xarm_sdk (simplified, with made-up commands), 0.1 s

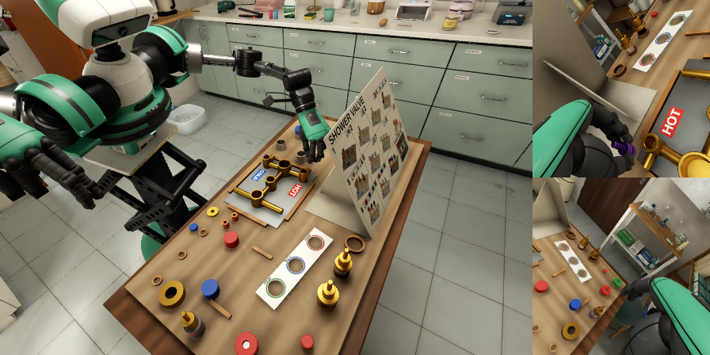R 350 -411 360, 0 0 -100, 100 0 0, 96, tips 15 -12 123, 23 106 124, 6 106 125, -10 40 66, -21 39 60. L 618 53 103, 0 0 -100, -70 71 0, 10, tips 14 -34 125, 24 -58 126, 7 -60 125, -9 -40 59, -21 -40 53. Base. Camera 738 -545 604, -30 66 -69, 94 34 -8
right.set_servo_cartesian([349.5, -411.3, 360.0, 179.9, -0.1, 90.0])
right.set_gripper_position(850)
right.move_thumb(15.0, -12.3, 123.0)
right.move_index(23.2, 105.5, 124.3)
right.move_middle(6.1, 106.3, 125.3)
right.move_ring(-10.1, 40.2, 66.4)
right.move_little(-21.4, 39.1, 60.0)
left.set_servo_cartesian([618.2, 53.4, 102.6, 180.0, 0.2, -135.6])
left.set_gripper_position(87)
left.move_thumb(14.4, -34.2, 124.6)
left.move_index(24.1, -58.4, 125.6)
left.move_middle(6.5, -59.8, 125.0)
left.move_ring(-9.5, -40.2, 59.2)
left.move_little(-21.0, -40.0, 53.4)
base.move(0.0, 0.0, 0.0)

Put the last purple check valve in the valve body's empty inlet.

right.set_servo_cartesian([349.9, -411.2, 360.0, 179.9, -0.1, 90.0])
right.move_thumb(14.9, -12.0, 123.1)
right.move_index(22.6, 105.6, 124.3)
right.move_middle(5.4, 106.3, 125.3)
right.move_ring(-10.1, 40.4, 66.3)
right.move_little(-21.1, 38.7, 60.2)
left.set_servo_cartesian([604.2, 33.7, 97.5, 179.9, 0.1, -135.2])
left.set_gripper_position(0)
left.move_thumb(17.4, -51.2, 118.6)
left.move_index(22.2, -49.9, 122.7)
left.move_middle(5.9, -53.4, 122.2)
left.move_ring(-9.6, -40.8, 58.1)
left.move_little(-21.0, -40.9, 51.7)
base.move(0.1, 0.0, 0.0)
